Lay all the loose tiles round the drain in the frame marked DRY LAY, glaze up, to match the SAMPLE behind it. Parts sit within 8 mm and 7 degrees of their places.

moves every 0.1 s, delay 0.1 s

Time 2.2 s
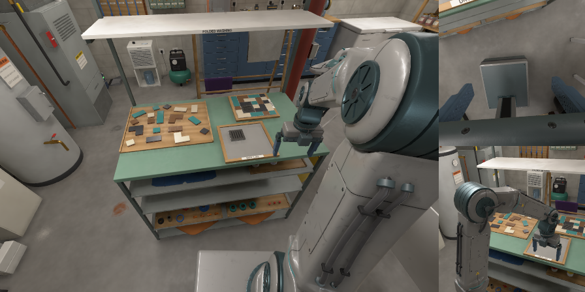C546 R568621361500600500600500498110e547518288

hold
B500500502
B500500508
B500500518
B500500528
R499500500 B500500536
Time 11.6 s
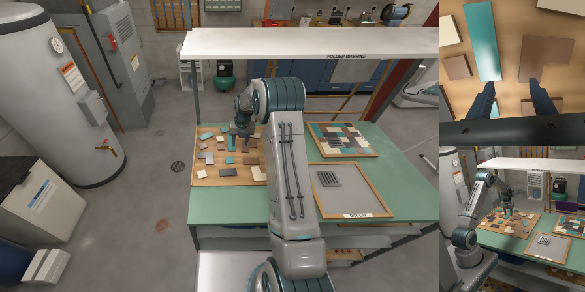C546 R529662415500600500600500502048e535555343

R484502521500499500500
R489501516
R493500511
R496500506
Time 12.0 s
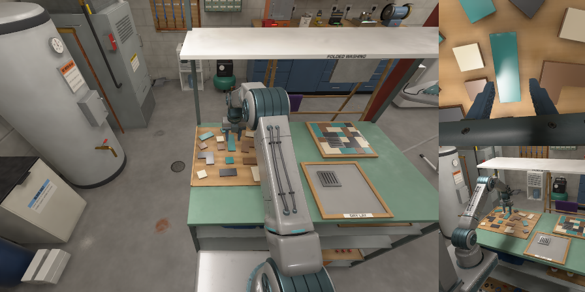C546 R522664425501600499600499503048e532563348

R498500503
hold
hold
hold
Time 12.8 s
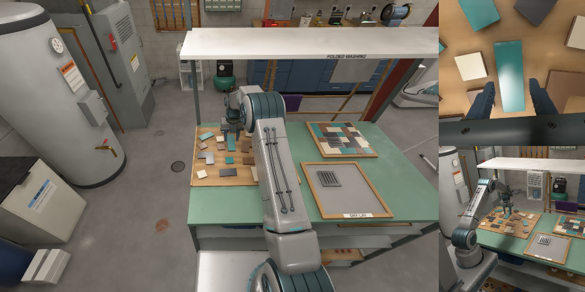C546 R521668427501600500600499503048e531567350

R500509501
R500505501
hold
hold
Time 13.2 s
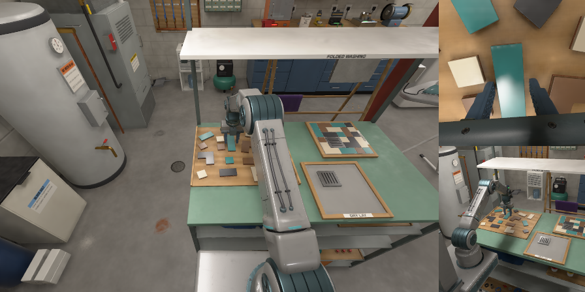C546 R521671427501600500600499503048e531569351

R500500499501500500460
R500500499501500500460
R500499500500500500460
R500500500500500500490
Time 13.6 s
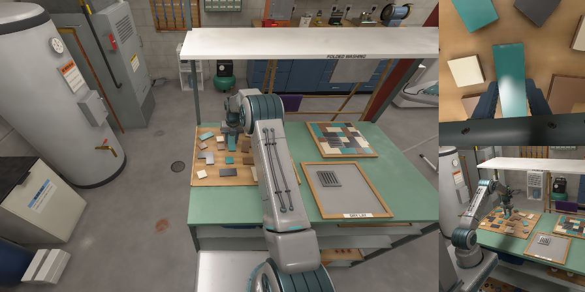C546 R521671427501600500600499503038e531569351

R500499500500500500490
R500493500500500500490
R502487500500501500500
R509483497500504500500
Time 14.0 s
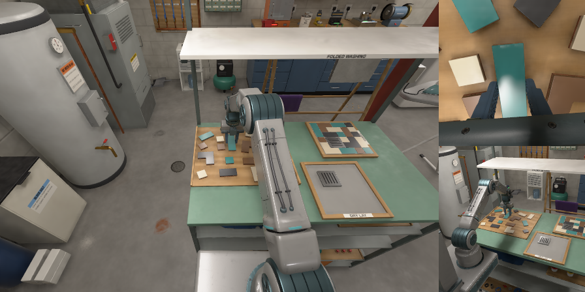C546 R521670427501600500600499503038e531569351

R518482494500507500500
R530484491500512500500
R540487488500515500500
R547492485500517500500
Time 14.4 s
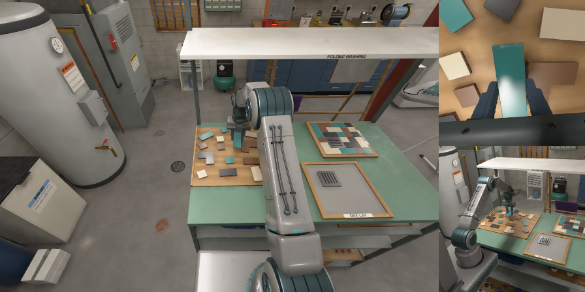C546 R531663424501600501599499489038e534562348

R551495484499517500500
R553497483499517500500
R554499483500517500500
R553500483500517500500
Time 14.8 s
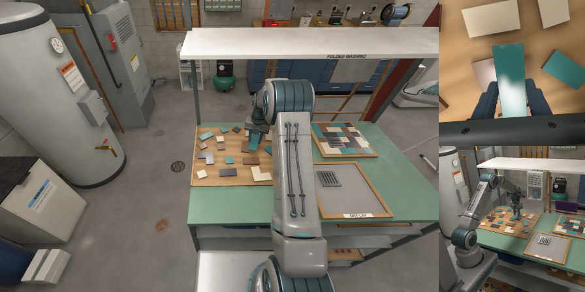C546 R552661417500600500594499465038e542556344

R553499483500517500500
R553500483500517500500
R554500483500517500500
R553499483500517500500
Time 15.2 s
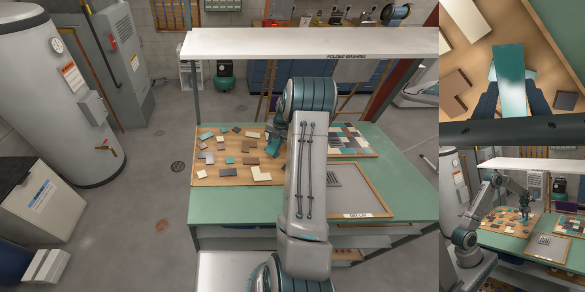C546 R574661410500600500582500443038e552553341

R553499483500517499500
R553500483500517499500
R554500483500517500500
R554500484500517500500
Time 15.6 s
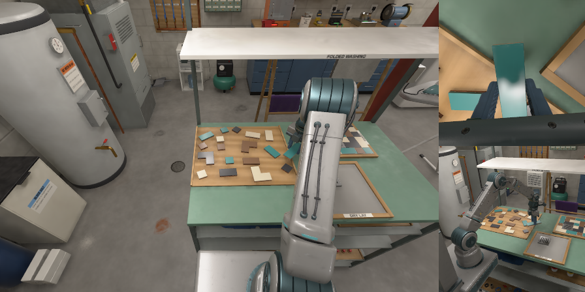C546 R596661402501600500565499424038e561552339

R553499483500517500500
R552500483500517500500
R553500483500517500500
R554500483500517500500
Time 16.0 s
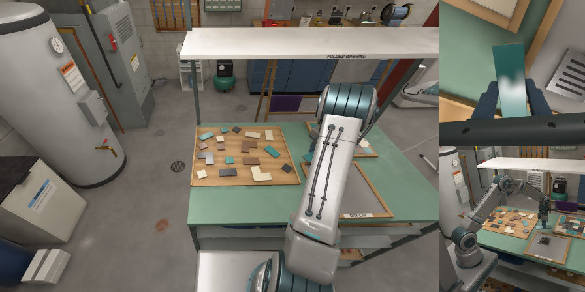C546 R619661395500600500545500410038e571555337

R553500484500517500500
R548501485500517500500
R543503486500517500500
R535504488500515499500
